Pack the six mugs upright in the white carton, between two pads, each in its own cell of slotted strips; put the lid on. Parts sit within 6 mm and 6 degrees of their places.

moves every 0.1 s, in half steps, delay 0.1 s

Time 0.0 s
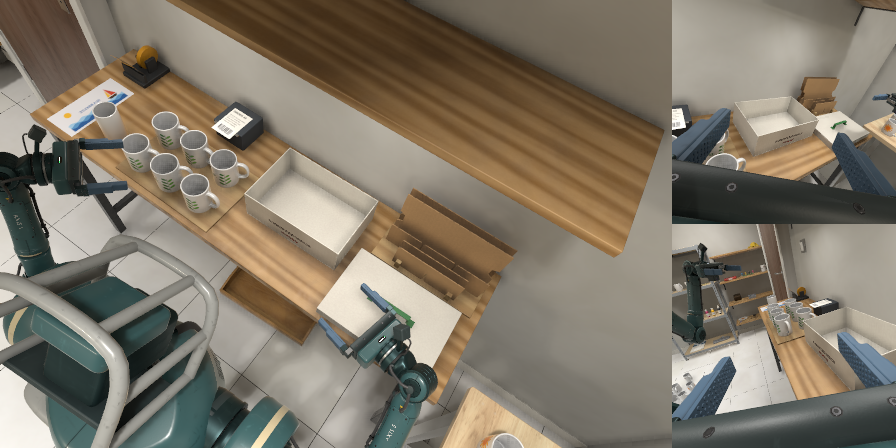C559 R523714331435512575575498566110e533757239 L402696399594517530531496405110e351754350

hold
Le488496491
Le468488477
Le456482470
Le454478467
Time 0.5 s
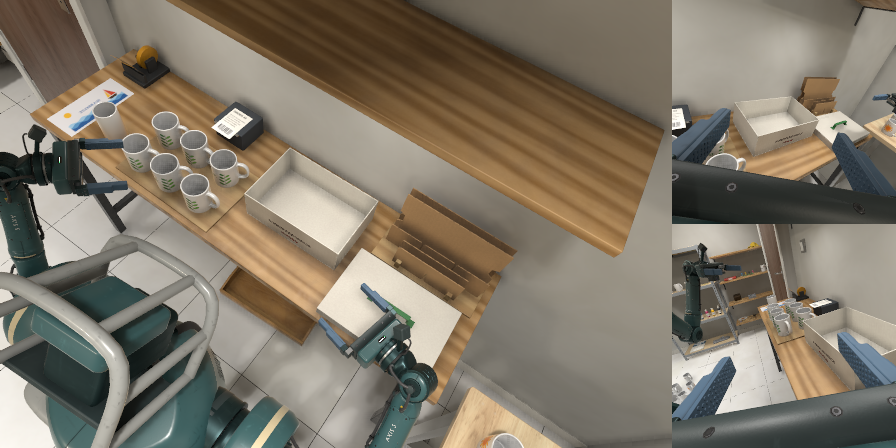C559 R523714331435512575575498566110e533757239 L402696399594517530531496405110e348753348

L502500500e456476468
Le460474468
Le474482480
hold
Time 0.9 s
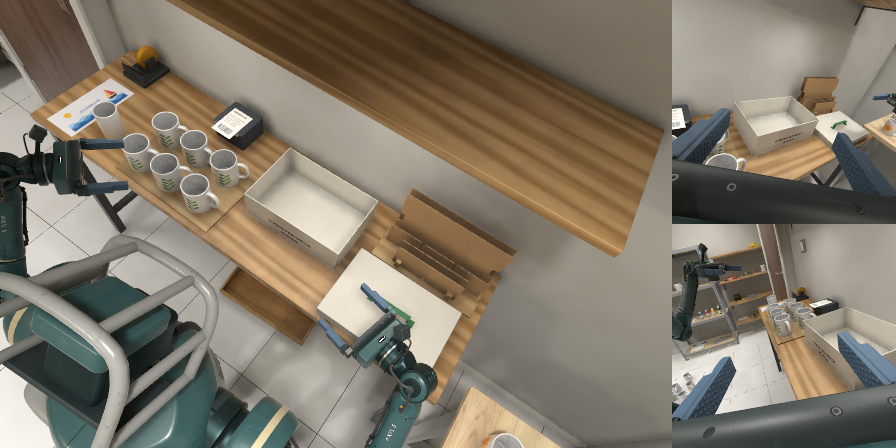C559 R523714331435512575575498566110e533757239 L402696399594517530531496405110e338747341

L500500500
hold
hold
Re510488484
Re526466459
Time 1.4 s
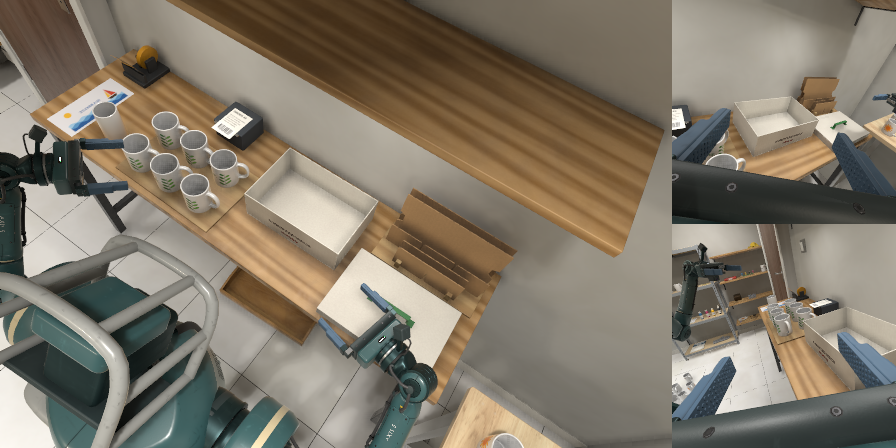C559 R523714331435512575575498566110e533758239 L402696399594517530531496405110e337747340

Re535448442
Re537440443
Re534436448
Re533432454
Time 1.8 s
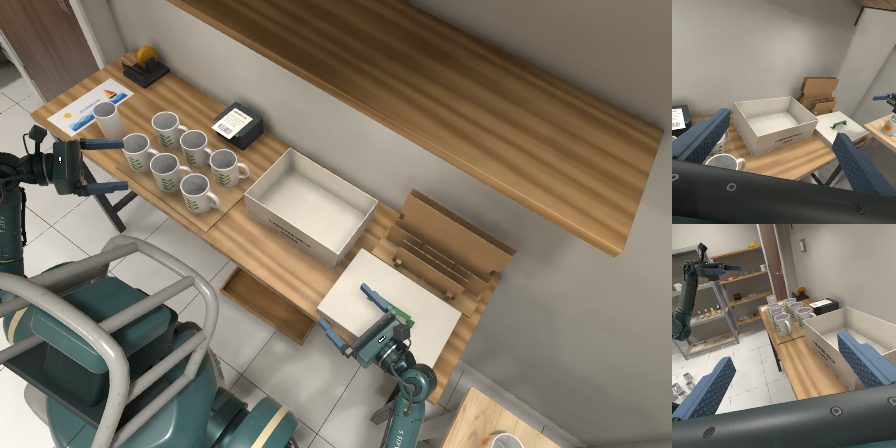C559 R523714331435512575575498566110e540748229 L402696399594517530531496405110e337747340

Re530432459
Re526432465
Re525430471
Re524428477
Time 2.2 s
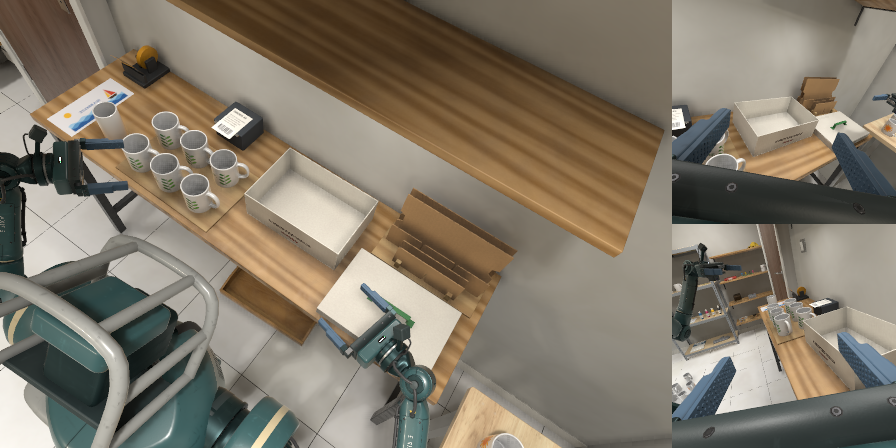C559 R523714331435512575575498566110e548729218 L402696399594517530531496405110e337747340

Re518436482
hold
hold
hold
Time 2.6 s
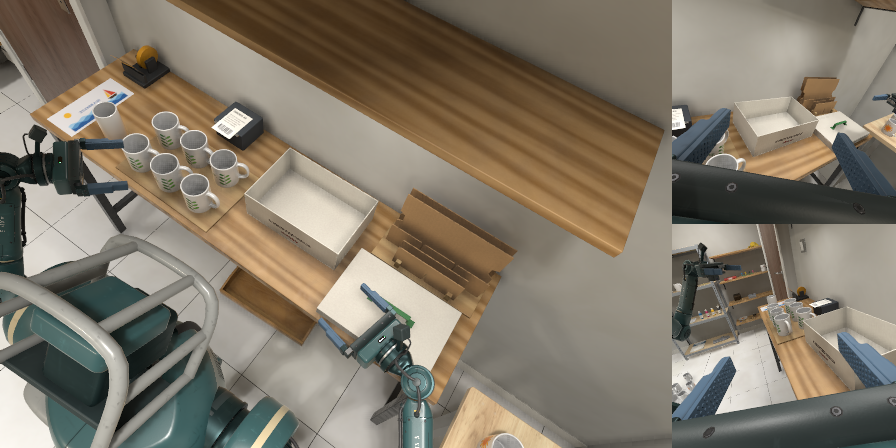C559 R523714331435512575575498566110e550721216 L402696399594517530531496405110e337747340

B504503494
B514509480
B527516463
B539522449
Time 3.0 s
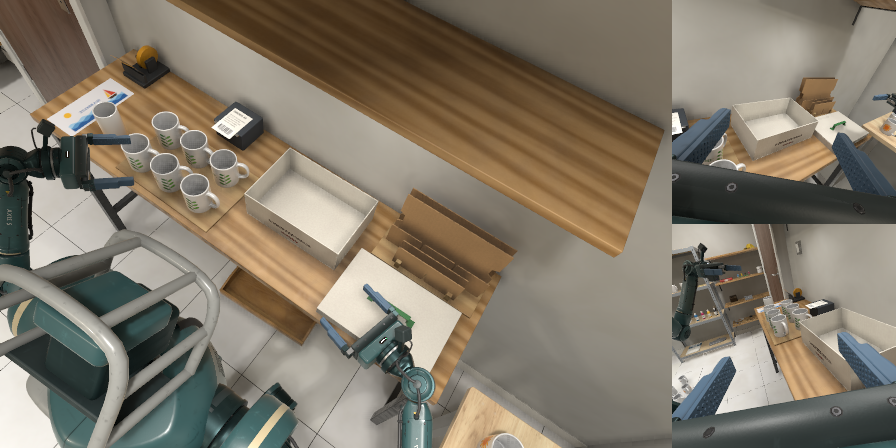C559 R526714332439512578579497562110e547721216 L409696406595517525526496403110e341747352

B546525439
B549527434
B548526435
R500500498 B543524442
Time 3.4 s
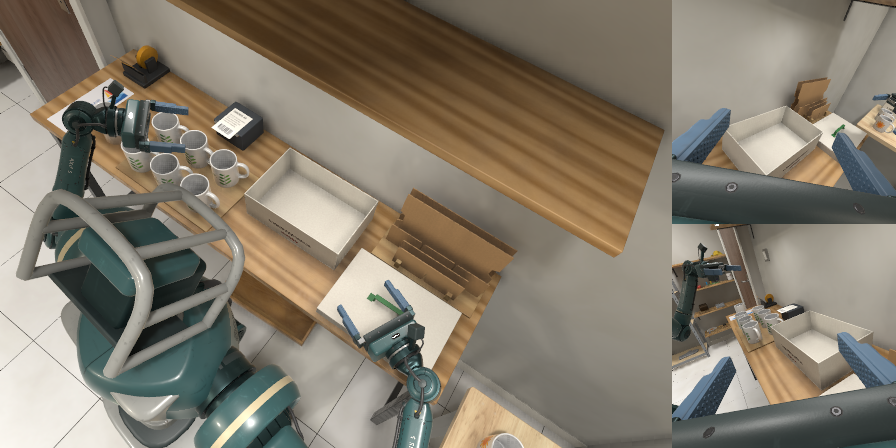C559 R537714337453512588588498547110e539721218 L433696430598517508509496400110e354747382

B535520453
B523513468
B510506484
hold
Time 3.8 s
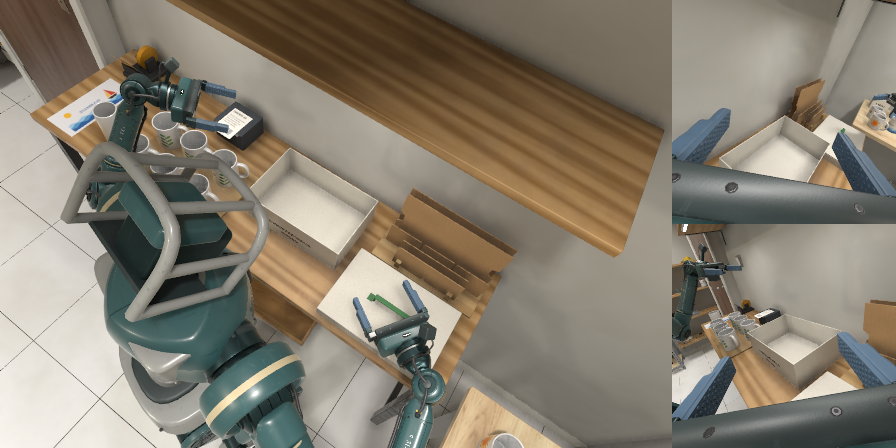C559 R545715339465512593593498536110e530721221 L455696445598517495496496400110e373747412

hold
hold
hold
hold
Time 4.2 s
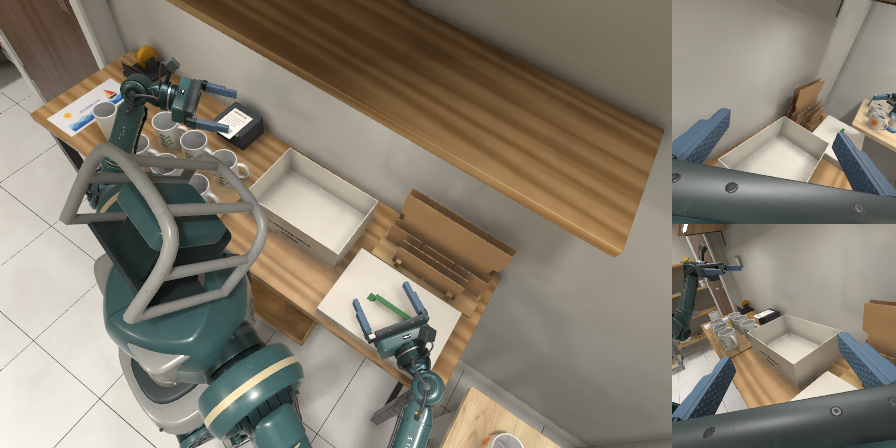C559 R545714338465512593593498536110e530721221 L454696444598517496496496400110e373747411

R500500500
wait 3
R505500503501494496500 L519508496502502502460
R512498509503488495500 L543516493501504504460
R521498515504482491500 L565524492501506506460
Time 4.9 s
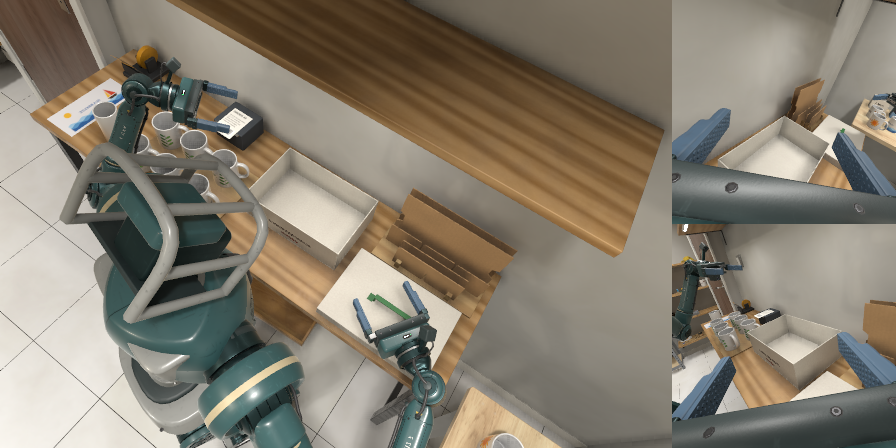C559 R545714339462512592592496539110e533721223 L457697443598518495495496400106e373746412

R528498521505476489500 L576530488502508509460
R535500528505472487500 L586536484502510509460
R541502538505472485500 L592540482502510509460
R547504547504472484500 L593542480504510509460
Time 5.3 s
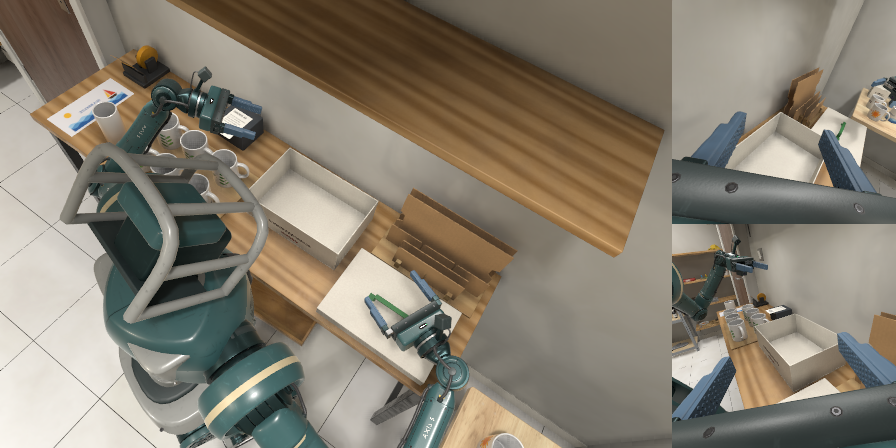C559 R551714343449512585584488553110e540727235 L472703441597524489490497401074e374742417

R551506555504470484500 L591542479504510509460
R554508561505472485500 L591542477502510509460
R557510566505474487500 L589546477502508509500e544464551
R554510561505478489500 L587546478502508509500e564492543
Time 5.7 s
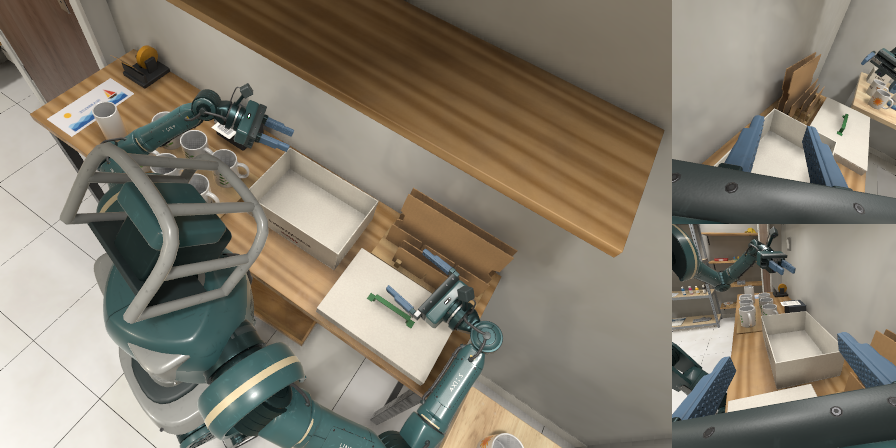C559 R562716354433516572568477569110e552731261 L493712436593531482482498402038e378731429

R549510556503482488500 L585544476502508509500e580512534
R539508546502488492500 L586546474502508509500
R526506530501492494500 L587546470502510509500
R513504513 L587548466504510509500
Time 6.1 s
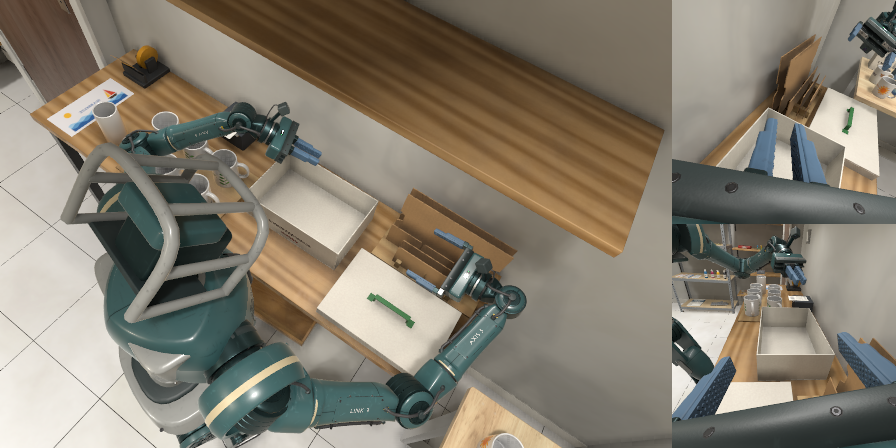C559 R572717367424520561555470578110e558724286 L512722431590538477476498403016e394733436

R505500503 L586548466504508509500
L584550464502508509500
L584552464502508509500
L582552463502508509500
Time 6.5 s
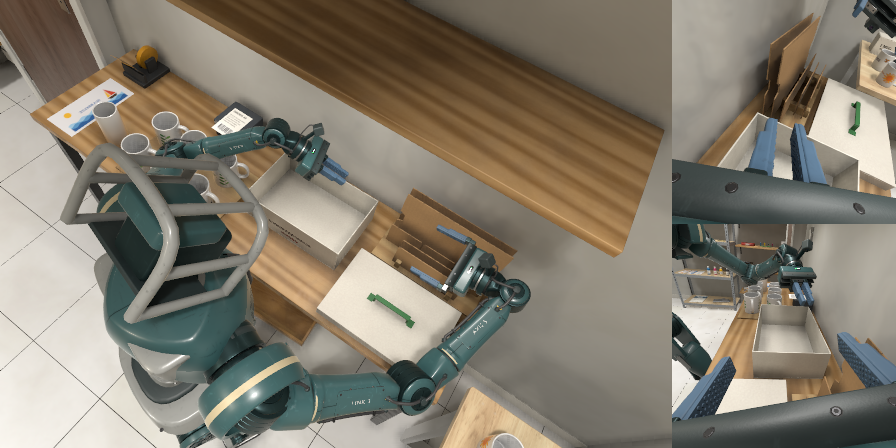C559 R574718368423521560553469579110e558721290 L531733423585544471468498405016e415739436

L583552461502508509500
L579550460505508507500
L570548462503508507500
L556538471503506507500
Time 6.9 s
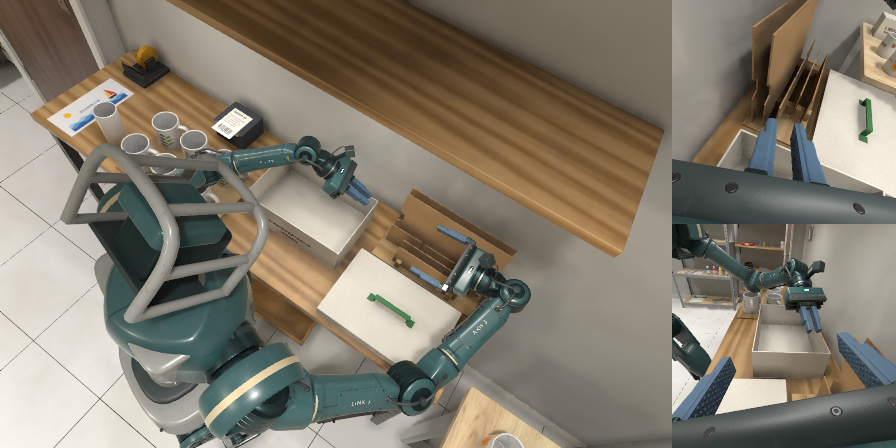C559 R574718368423521560554469579110e558721290 L550746414579551466462499408016e437743431

L537524482
L519512490
L507504497500502500500
hold
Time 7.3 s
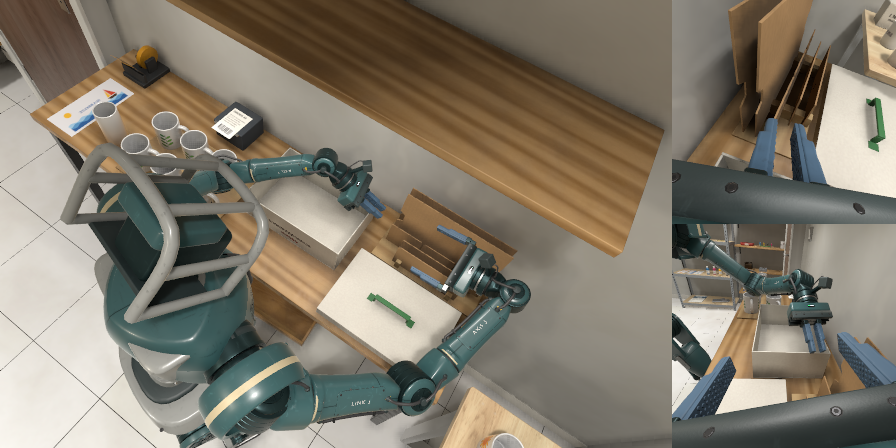C559 R574718368423521560554469579110e558721290 L557751410577553465460498409016e442743428

L500498500500500500500
hold
hold
L515506505500506500500
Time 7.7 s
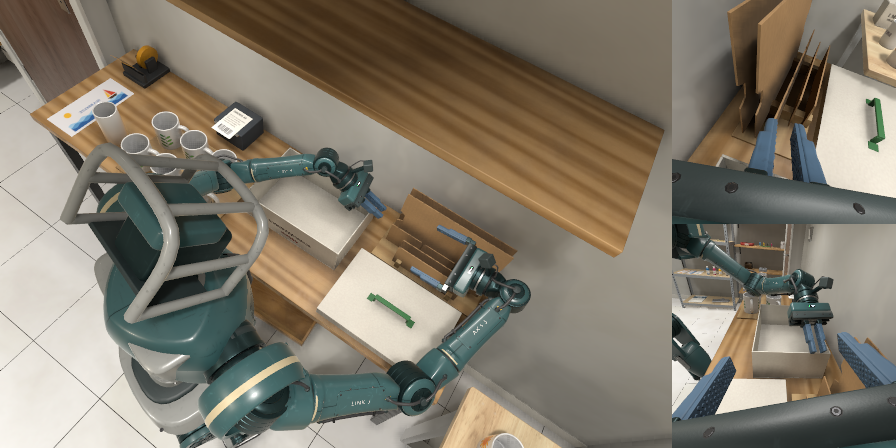C559 R574718368423521560554469579110e558721290 L557750410577553465459498409016e442743428

L532512511500512500500
L551518518500520502500
L561522520500524502500
L557524509500518502500
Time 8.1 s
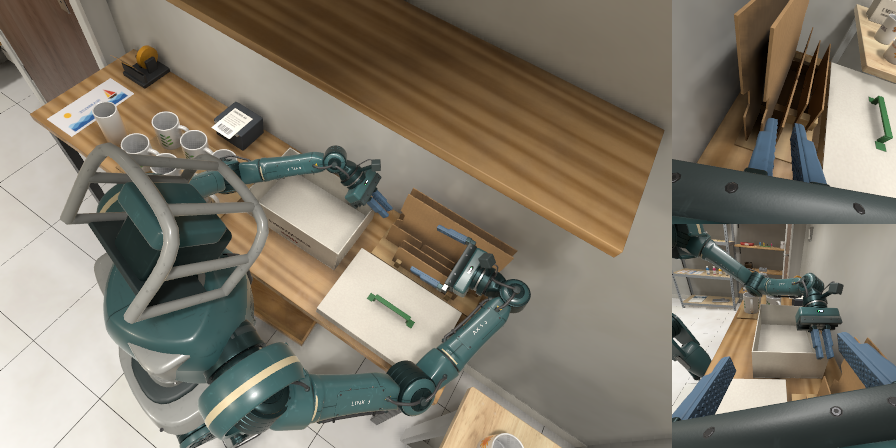C559 R574718368423521560554469579110e558721290 L566753413572553456449498414016e455738425

L548526494500512500500
R500500500 L538524486
L533524481
L527522481
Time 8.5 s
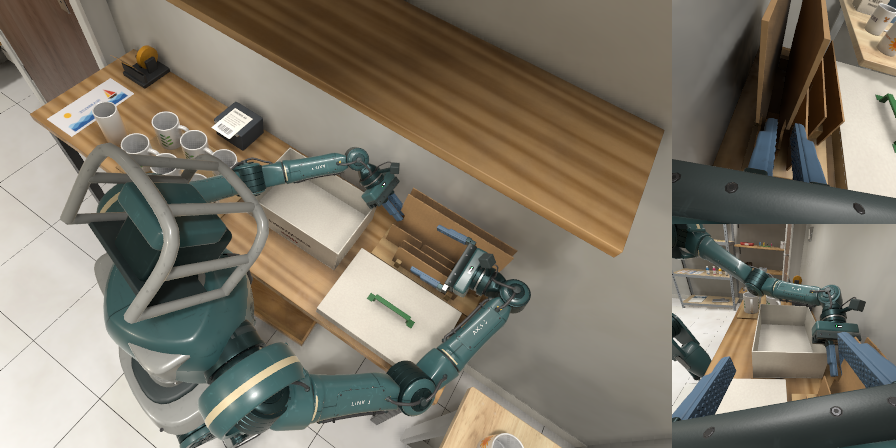C559 R574718368423521561554469579110e558721290 L575758412568553450442497419016e464734420

L520516486
L512508492
hold
hold
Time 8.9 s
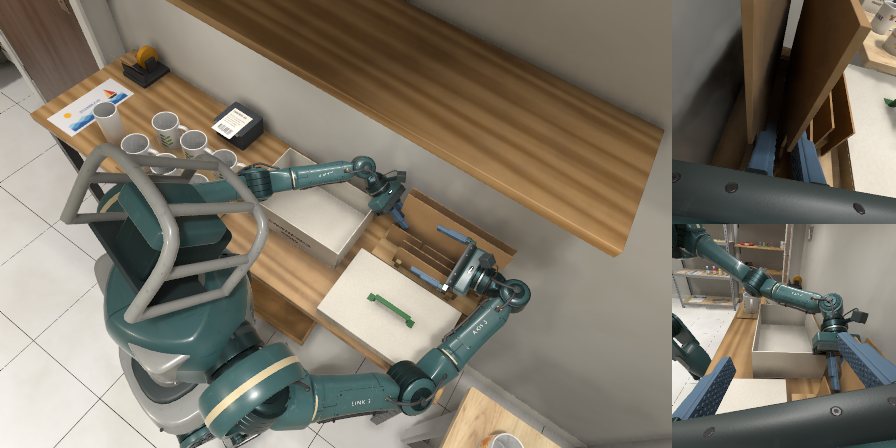C559 R574718368423521560554469579110e558721290 L579762408568553450442497418016e469733416

L500500502500500500484
hold
hold
hold
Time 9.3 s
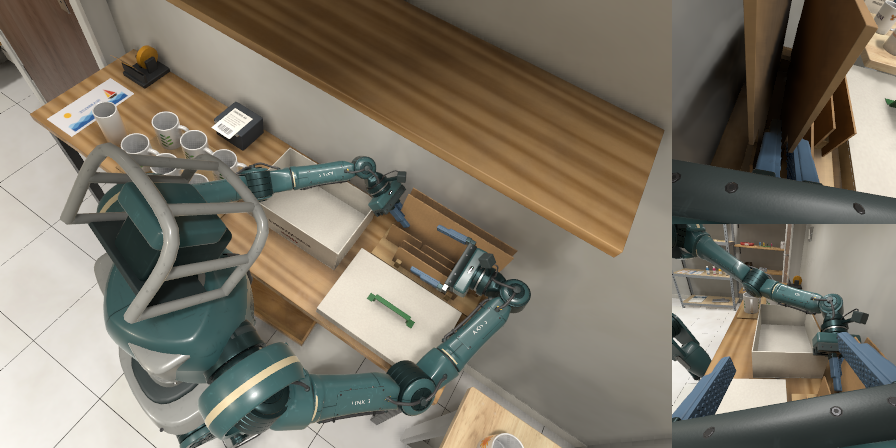C559 R574718368423521560554469579110e558721290 L579762408568553450442497418003e469733416

hold
hold
L500476500
L502450500
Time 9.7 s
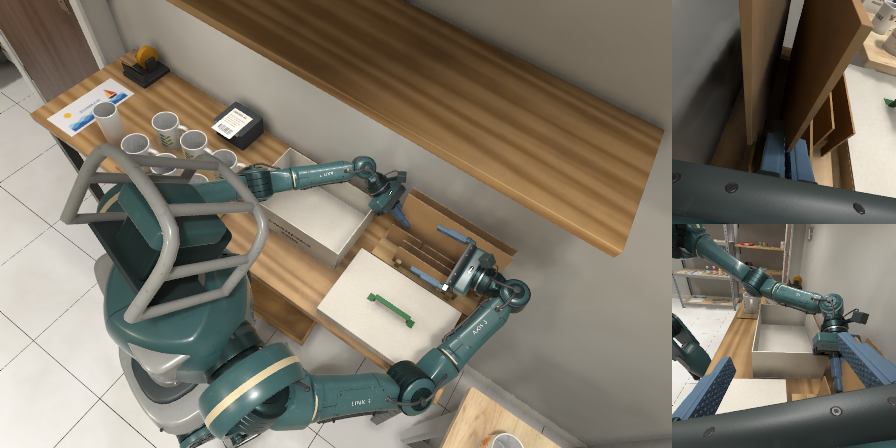C559 R574718368423521560554469579110e558721290 L579761408568553450442497418002e469733416

L502424500
L500408502
L493398505
L483402513e495470521
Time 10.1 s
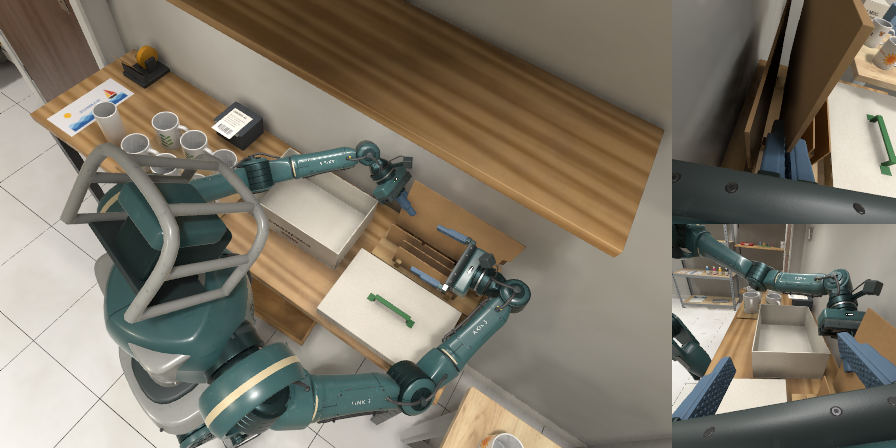C559 R574718368423521560554469579110e558721290 L579744409568554450442498418002e469728420

L459416528
L434438540
L420454548498500502500
L413460548493500505500
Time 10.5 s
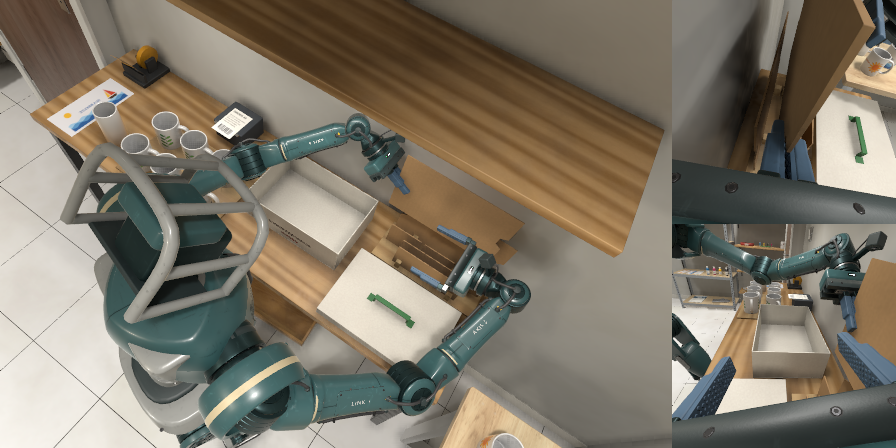C559 R574718368423521560554469579110e558721290 L566726417568554451443497418002e459724430

L408468543487500511500
L405472538484498517500
L407476532479496522500
L410480525474496525500
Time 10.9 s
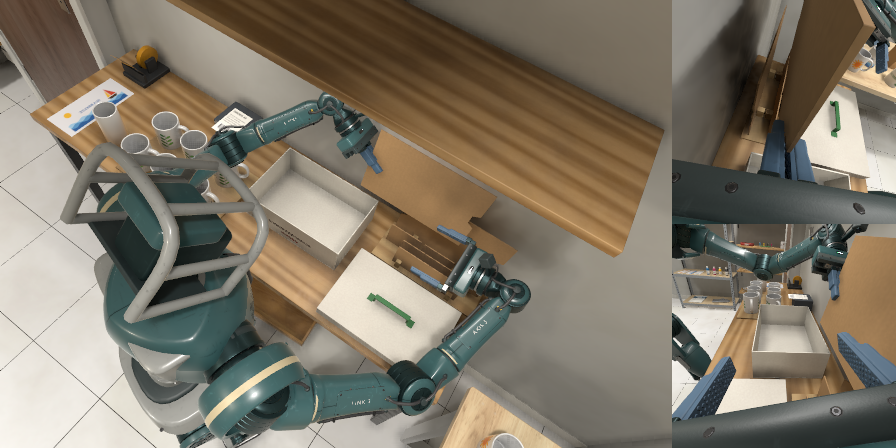C559 R574718368423521560554469579110e558721290 L548720425564555447445485418002e449724437

L413484522473498527500
L414484520473498527500
L414484520472496526500
L411486521471496528500
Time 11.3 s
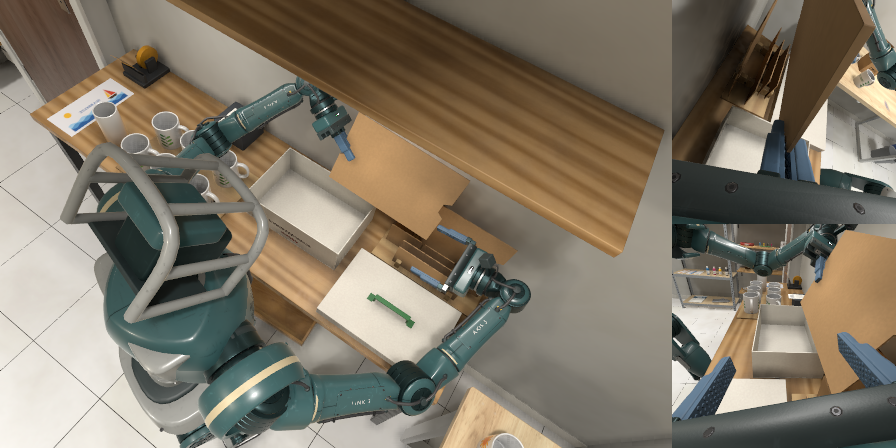C559 R574718368423521560554469579110e558721290 L529716430555556438453459422002e438722442

L409488523473496529500e453500510
L408494525475494529500
L406498526475494529500
L401500529475494529500
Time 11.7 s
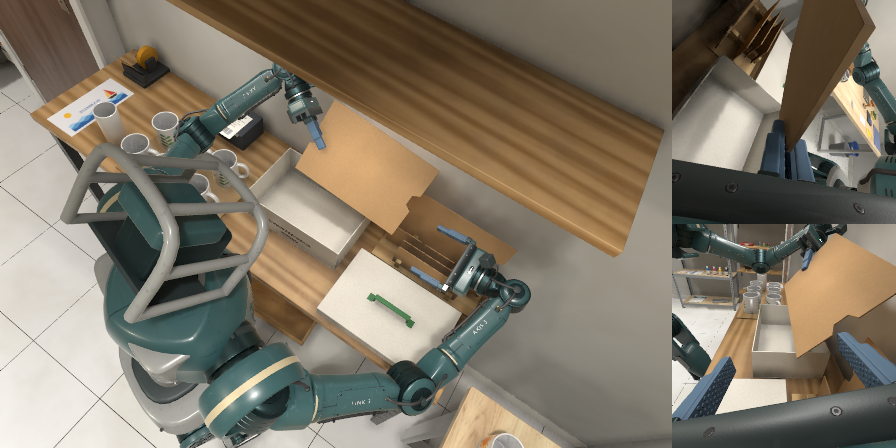C559 R574718368423521560554469579110e558721290 L509714435546554430468436430002e427721444

L399504531475494529500
L401508531477494528500e421478505
L403512531479492528500e421472503
L409512529482492525500
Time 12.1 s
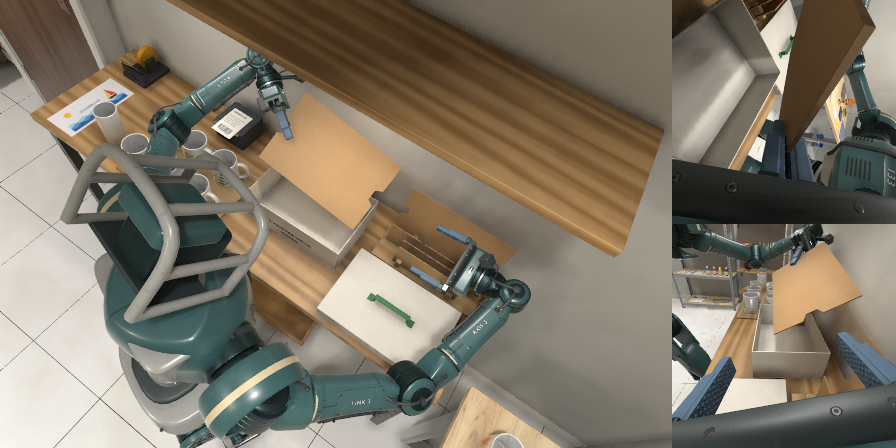C559 R574718368423521560554469579110e558721290 L487715442539550423487420441002e411719446

L432510522485496519500
L456506515489498514500
L480504508
L493502503
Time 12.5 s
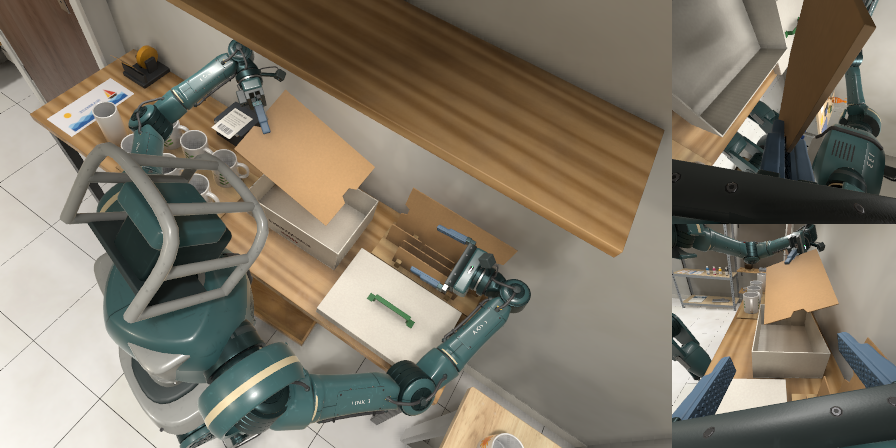C559 R574718368423521560554469579110e558721290 L474716446535547419500414449002e401716445

hold
hold
L503518495502500502500
L505540487505502507500
L510558482506502510500
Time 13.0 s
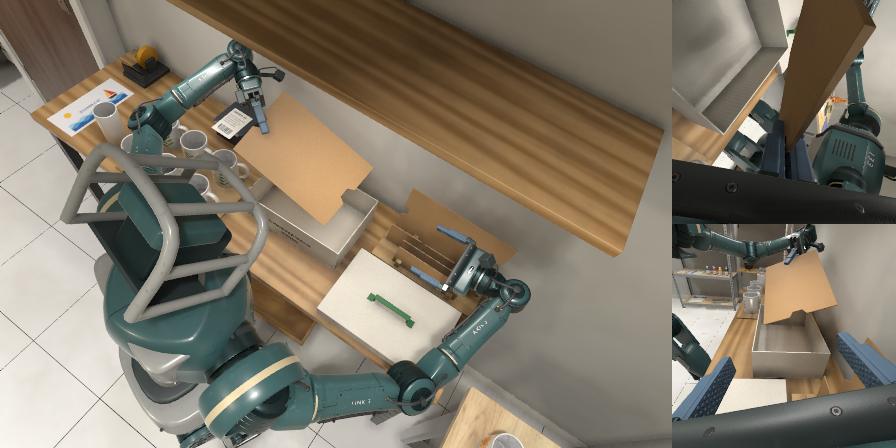C559 R574718368423521560554469579110e558721290 L474718446534548419501414449002e400716445

L517566481508500512500
L520572482507500514500
L522568484505498513500
L522558484497494514500
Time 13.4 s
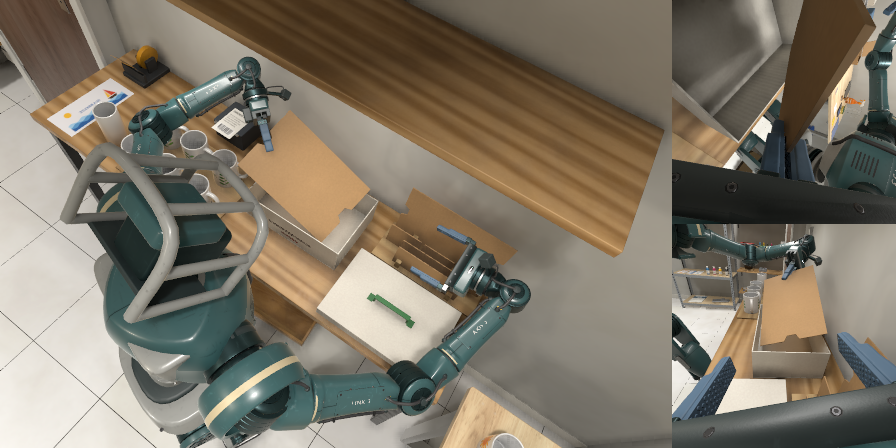C559 R574718368423521560554469579110e558721290 L477732442529555422508417445002e400719444

L520548486488490516500
L517540487480488516500
L517534487476486515500
L515530487474484515500
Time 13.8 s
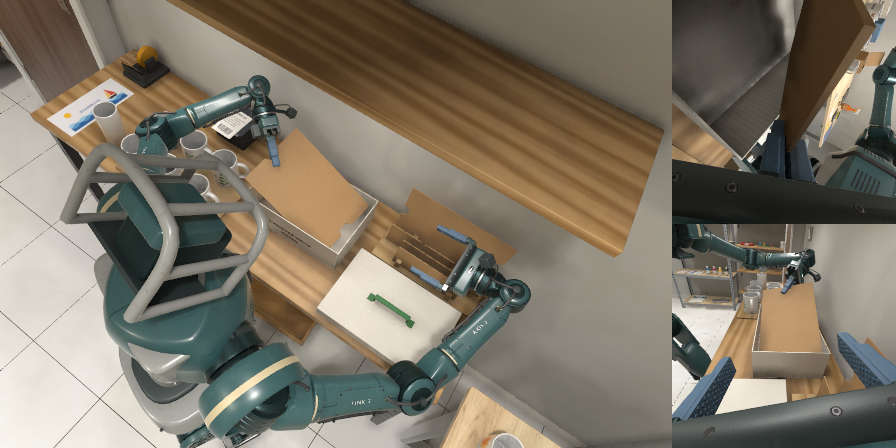C559 R574718368423521560554469579110e558721290 L482743439527552419521415452002e403724443

L513528489476484515500
L512524492481488512500
L512520492484492509500
L510516492491494504500
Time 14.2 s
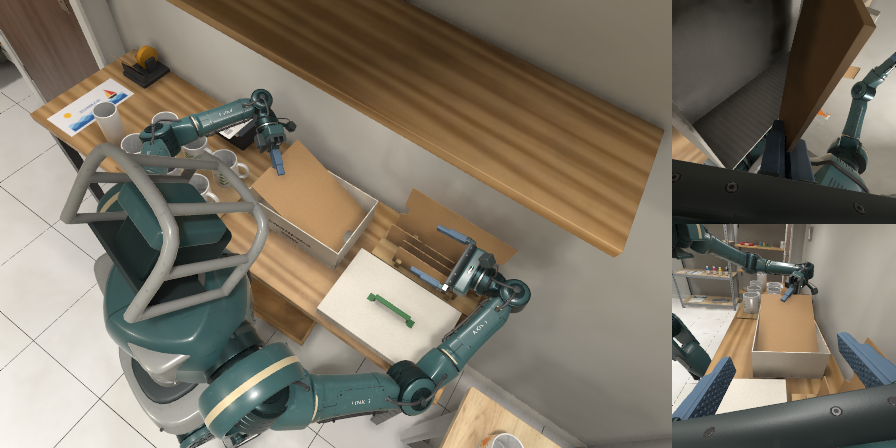C559 R574718368423521560554469579110e558721290 L485750436531540414536411472002e405729441

L510514494
L507508495
hold
hold
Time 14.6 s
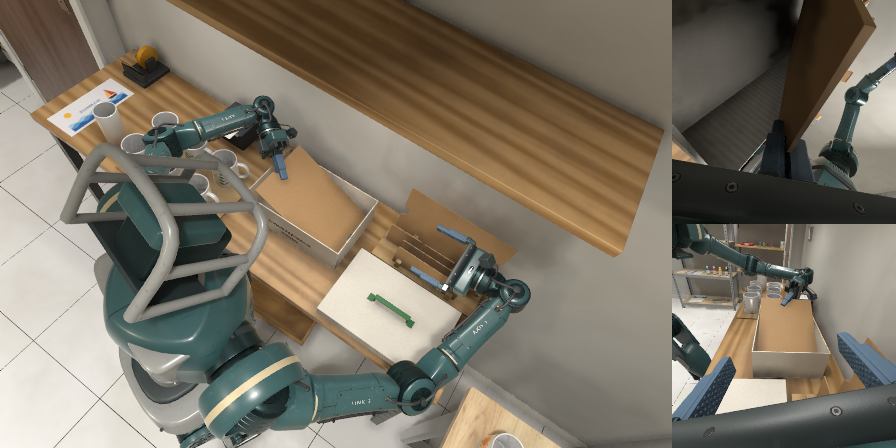C559 R574718368423521560554469579110e558721290 L487752435533538413537411475002e406730441

hold
L498500502500500500523
hold
L500500500
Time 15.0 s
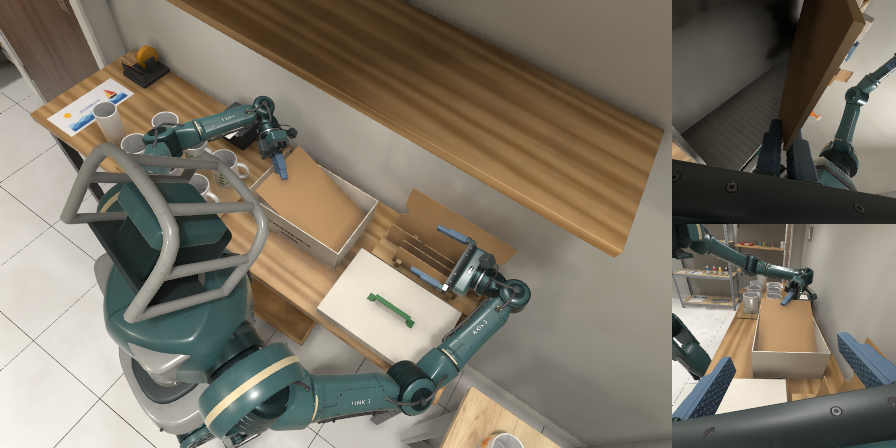C559 R574718368423521560554469579110e558721290 L487752435533538413537411475016e406730441

hold
hold
hold
L502500500504498501515
L504500499507494504500
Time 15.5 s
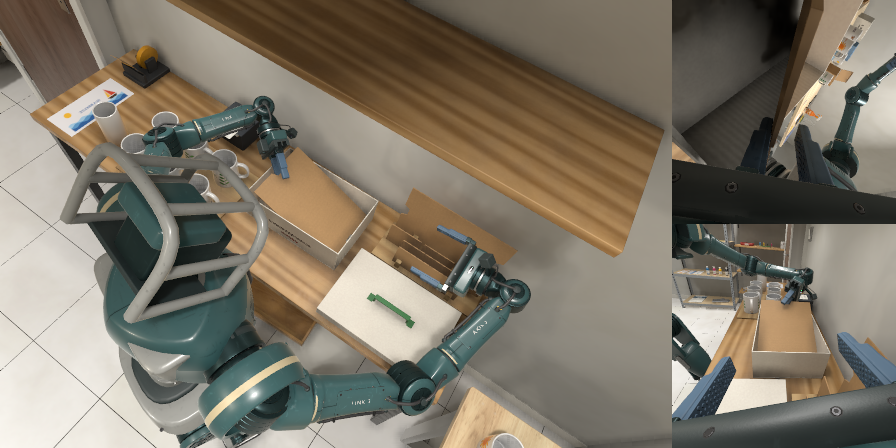C559 R574718368423521560554469579110e558721290 L487752435533539414538411474026e405729441

L506500499515486507500
L509502498521480509500
L509504498526478510519
L508508500528480514500
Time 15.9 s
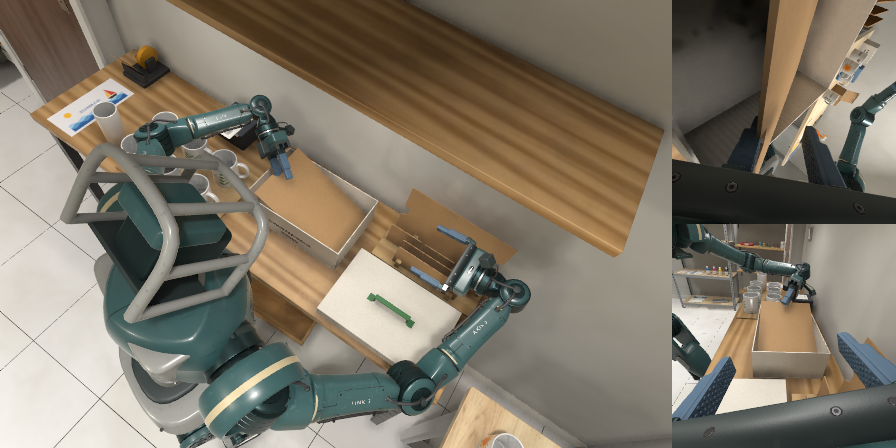C559 R574718368423521560554469579110e558721290 L488753435540550423546417469044e401727441

L506510501529484517500
L506512501529486519500
L504516501529486519518
L503522503531488519500
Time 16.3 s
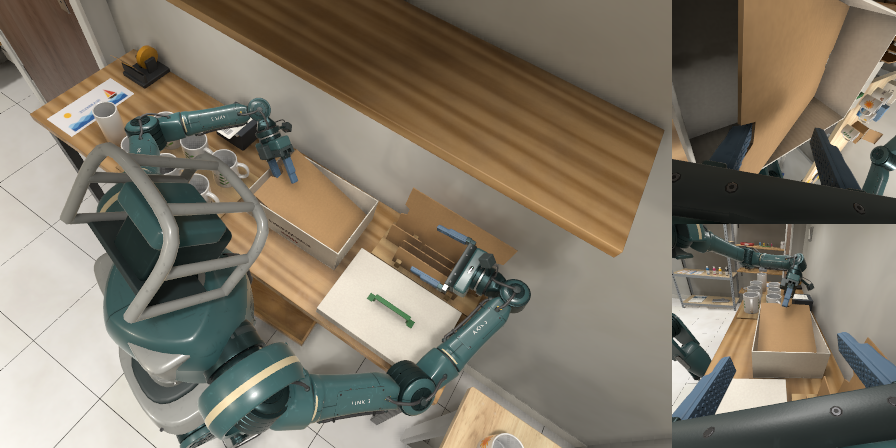C559 R574718368423521560554469579110e558721290 L490755435540571442560432458064e397722442

L503526503531490519500
L503528503531490519500
L500532502532490520500
L497538503533492518500
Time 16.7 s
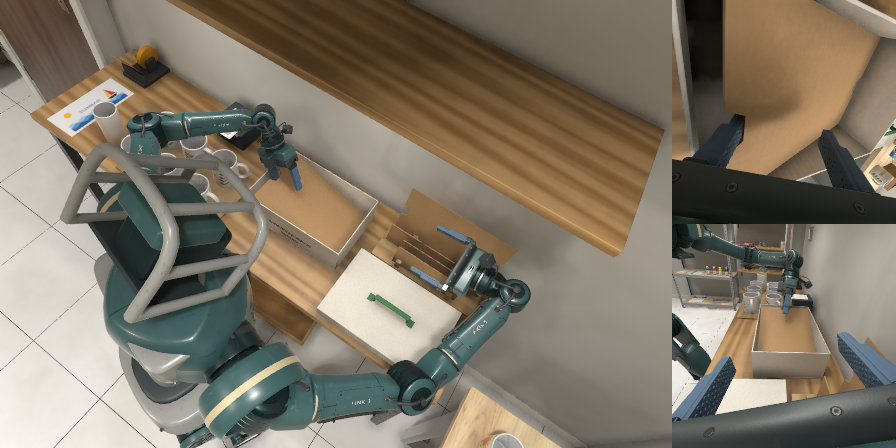C559 R574718368423521560554469579110e558721290 L490761436532588464573453450077e398720443

L495540505531494517500
L494540507527496518500
L495538505522498519500
L495536503518498520500
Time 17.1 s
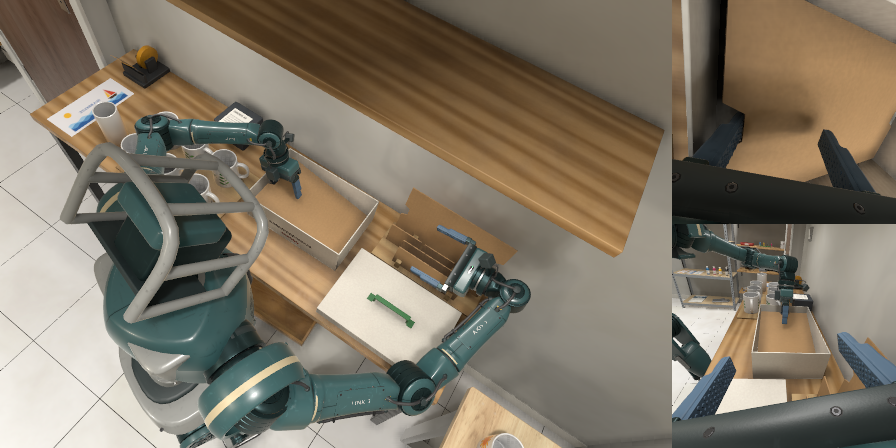C559 R574718368423521560554469579110e558721290 L489770437520597486580476445077e402722443

L497536503514500518500
L497538503511500515500
L495530503508500512500
L491518504506500512500
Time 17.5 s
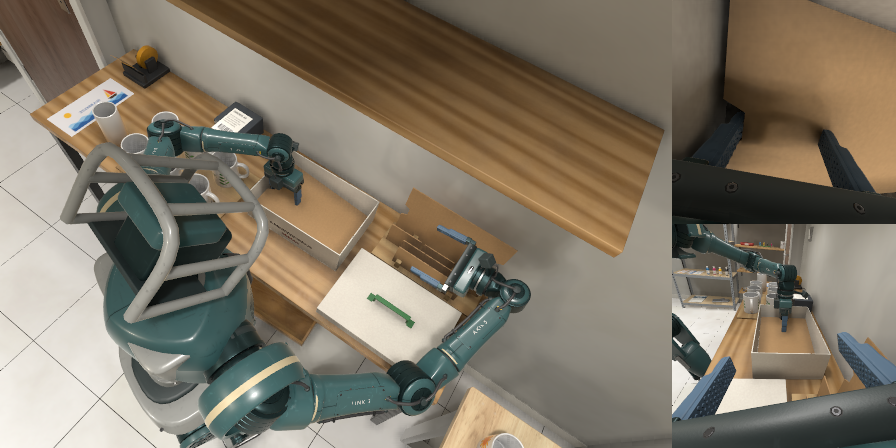C559 R574718368423521560554469579110e558721290 L488778437507600496582492444078e408725443

L493506505505500507500
hold
hold
hold
L507486495495500495473
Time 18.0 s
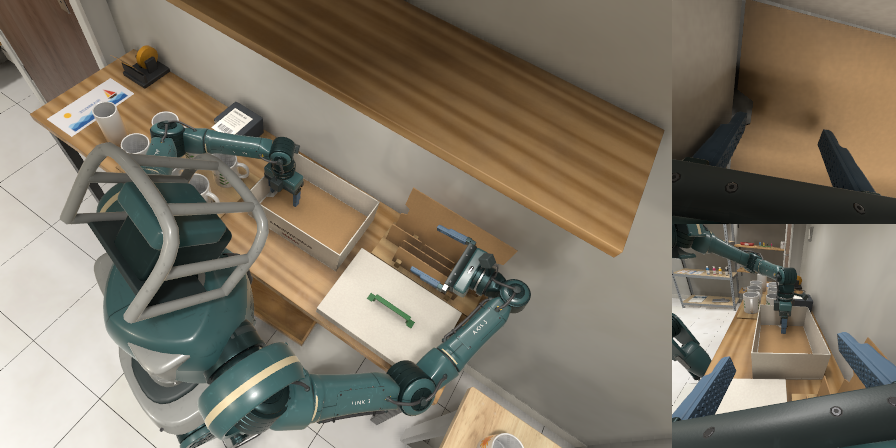C559 R574718368423521560554469579110e558721290 L487779438503600498582497443077e410726443

L517466489490500488500
L527446481486500478500
L532432476482500471500
L536426475478500468500
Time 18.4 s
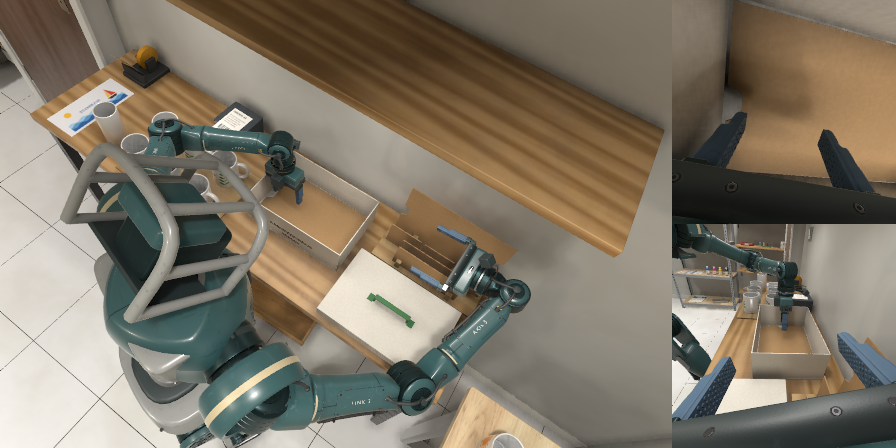C559 R574718368423521560554469579110e558721290 L491772436512599492582486444077e409724443

L541428474480504469500
L547442474488512471500
L553456475496520472460
L552476477505526477463
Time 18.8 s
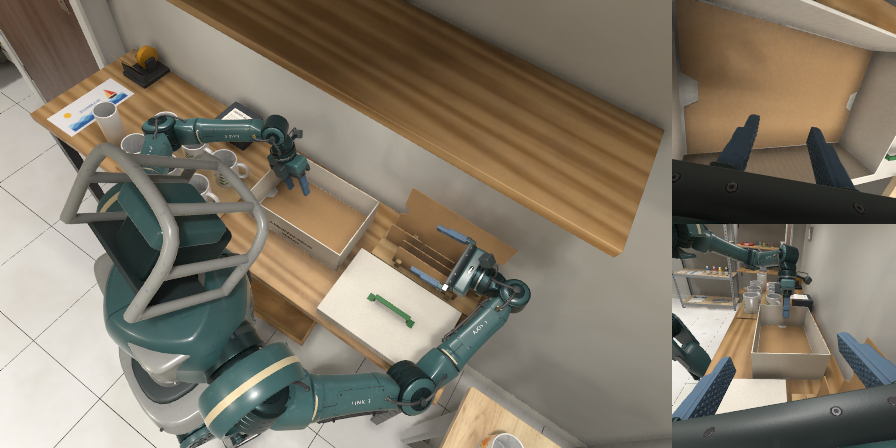C559 R574718368423521560554469579110e558721290 L499757430534592479573460444050e407723444

L552490479511530480500
L551498481515530481500
L551498481515530481500
L552498479514530483500
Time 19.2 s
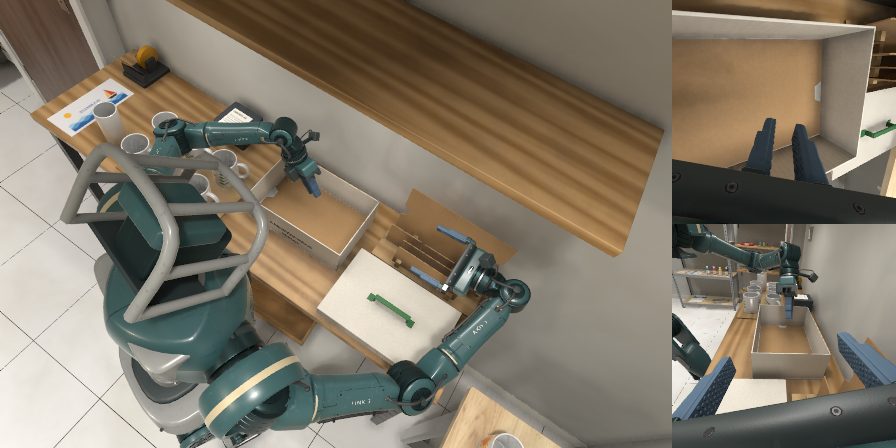C559 R574718368423521560554469579110e558721290 L512754425544587476549455426013e416726443

L551498481514530483500
L550496480515530481500
L550496480515530481500
L550496478514530483500
